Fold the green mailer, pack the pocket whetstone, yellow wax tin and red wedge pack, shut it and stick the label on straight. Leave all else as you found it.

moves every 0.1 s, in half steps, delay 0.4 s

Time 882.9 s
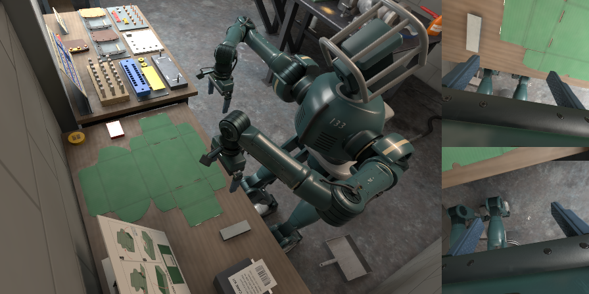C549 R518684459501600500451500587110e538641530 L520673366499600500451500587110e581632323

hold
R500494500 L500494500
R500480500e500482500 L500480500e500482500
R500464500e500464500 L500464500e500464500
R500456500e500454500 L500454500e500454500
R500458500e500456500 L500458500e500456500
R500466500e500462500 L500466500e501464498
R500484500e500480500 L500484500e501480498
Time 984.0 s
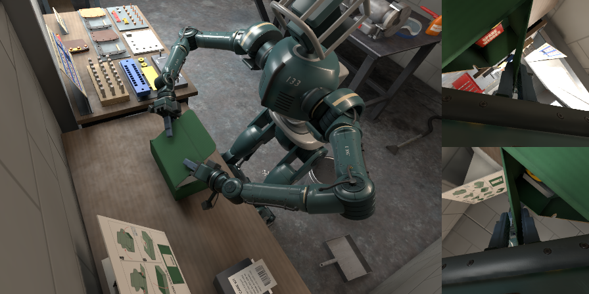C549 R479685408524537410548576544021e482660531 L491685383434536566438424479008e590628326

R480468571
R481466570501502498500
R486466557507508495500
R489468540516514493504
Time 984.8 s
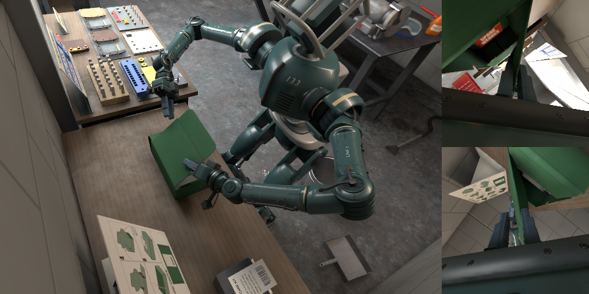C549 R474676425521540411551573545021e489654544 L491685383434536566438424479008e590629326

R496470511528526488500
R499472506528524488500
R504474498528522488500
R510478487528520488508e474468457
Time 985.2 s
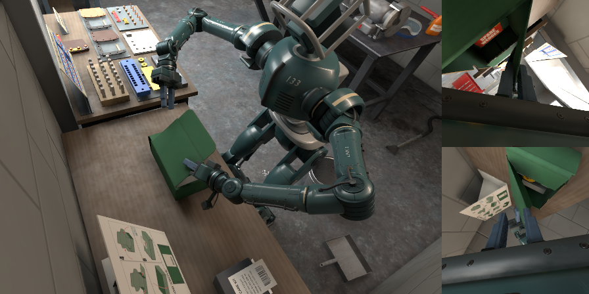C549 R473671430513553416562562548026e489646547 L491685383434536566438424479008e590629326

R517488471531516490500e464460433
R525498452534512492506e458462413
R534504437536508493500
R540506426534508492505
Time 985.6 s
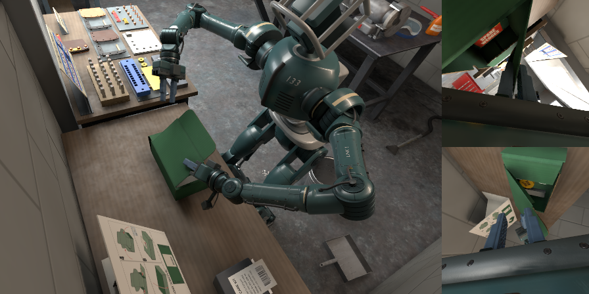C549 R472665431504568427575546547029e486640544 L491685383434536566438424479008e590629326

R541508424534508492500
R542508423536508493506
R541508424536506493500
R540506431534506494500
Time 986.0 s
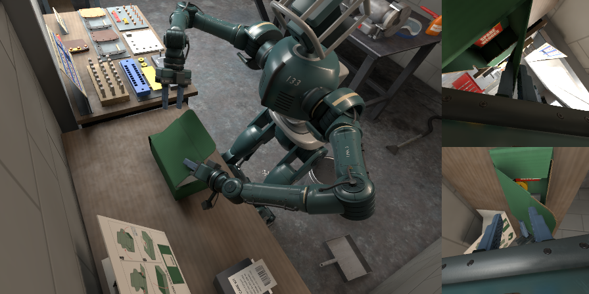C549 R479664420503586449582527550047e478632525 L491685383434536566438425479008e590629326

R527504458520504498500
R510502483
R500500500
hold
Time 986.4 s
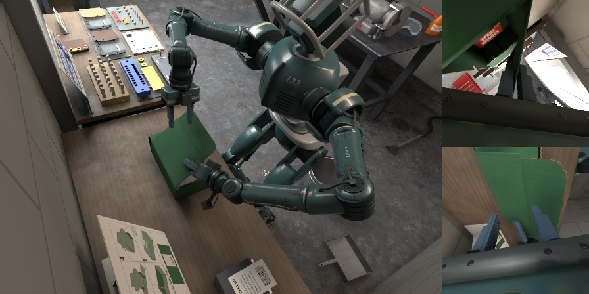C549 R487666404505596474586509550054e475625496 L491685383434536566438425479008e590629326

hold
L500500500497500501500
R505506503 L500498500498500499500
R514514508 L498496499500500496500
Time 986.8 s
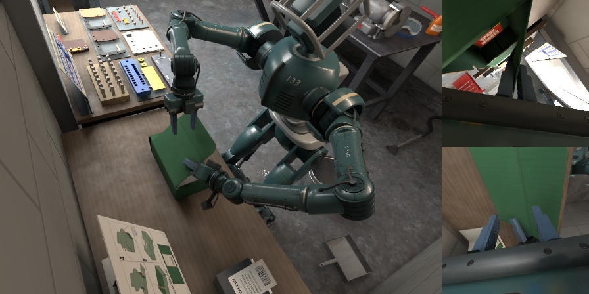C549 R489666400505598480587506549054e477623486 L491685383434536566438425479008e590629326

R521524512e497502512 L497498498501500494500
R519528511 L498498499
R519534511
R521540512
R517538510497498505500
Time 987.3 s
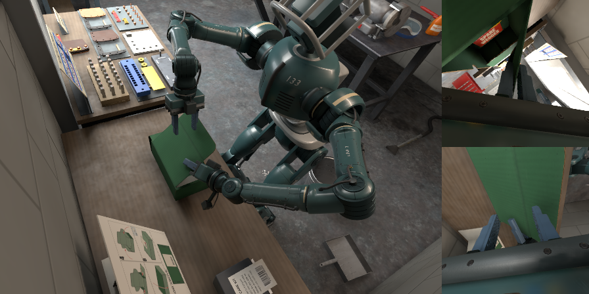C549 R491668401505598479587506550054e477623487 L491685383435536566437426479008e590628327

R510528506490498517500
R504520505486500529500 Le496490502
R504516505484500532500 L499496497500498500500
R503516502483500529500 Le499492502
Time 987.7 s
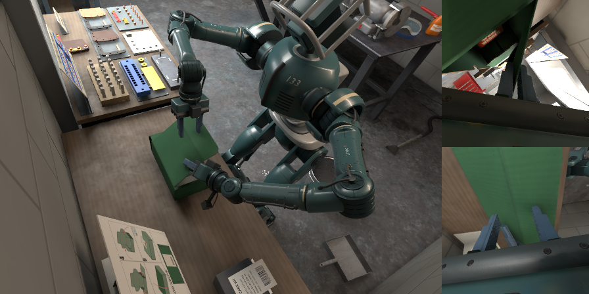C549 R495674403505598479587506549052e476625489 L491685383435537566436426480009e589627327

R500518500485500526500 L499496497
R495520497488500525500 L499496497503500499500
R495522497489500524500 L500496500502500501500e499494502
R489522496492500514500 L500498500499500502500e499494502
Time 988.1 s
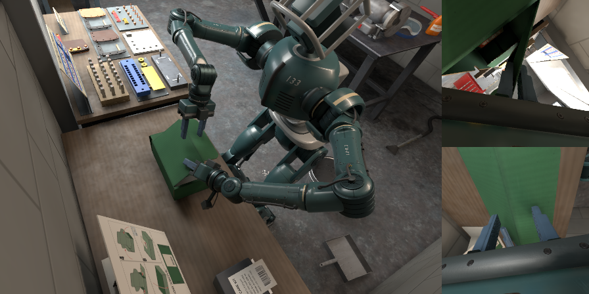C549 R496677404488594469584526548052e476624492 L491685383435537566437425480009e589627327

R482524492499500502500 L502498501498500503500e503498499
R475526488509500489500 L503502502499500506500e506506497
R473528487515500478500 L507506504496500511500
R475524488515500474500 L509508505492500514500
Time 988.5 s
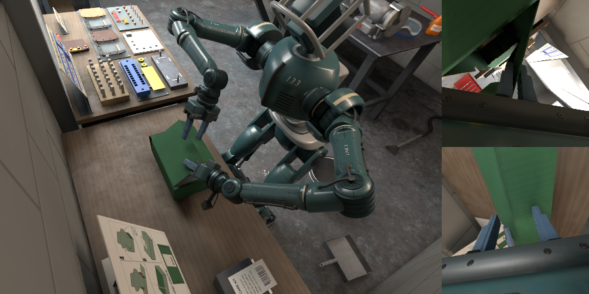C549 R495679404473588461578544545053e476624492 L491685383435537566437425480009e589627327

R477516487512500475500 L511510509490502517500
R484514491511500481500 L509512508488504516500
R491514495506500490500 L509516508490506513500e509518496
R497514498 L509516508490504513500e503520499
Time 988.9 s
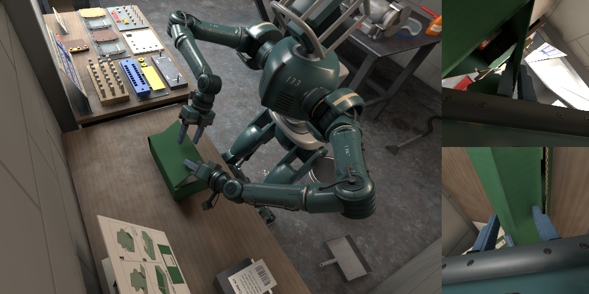C549 R492684402478590464580538546054e475626491 L491686383432535564442421481008e590629326

R498512499496500507500 L511518509489504515500
R500508500494500510500 L509516508490504513500
R502504501
R503504502495502504500
